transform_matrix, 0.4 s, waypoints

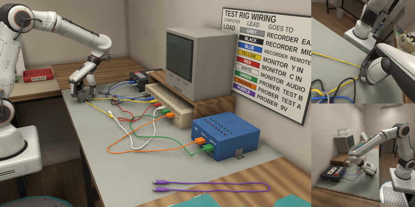R 425 146 2, 3 -14 -99, -100 -9 -2, 0, tips 25 57 159, 26 75 160, 9 62 94, -14 60 83, -30 57 75. Base. Camera 223 -1093 519, 39 83 -40, 90 -43 0
matrix: 0.087 -0.996 0.032 0.425 -0.986 -0.091 -0.139 0.146 0.142 -0.019 -0.990 0.002; gripper: 0.000; thumb: 0.025 0.057 0.159; index: 0.026 0.075 0.160; middle: 0.009 0.062 0.094; ring: -0.014 0.060 0.083; little: -0.030 0.057 0.075
base: 0.000 0.000 0.000

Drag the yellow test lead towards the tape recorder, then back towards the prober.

matrix: 0.089 -0.995 0.031 0.424 -0.986 -0.093 -0.138 0.146 0.141 -0.019 -0.990 0.001; gripper: 0.059; thumb: 0.019 0.011 0.170; index: 0.020 0.125 0.174; middle: 0.009 0.062 0.104; ring: -0.014 0.057 0.093; little: -0.030 0.056 0.085
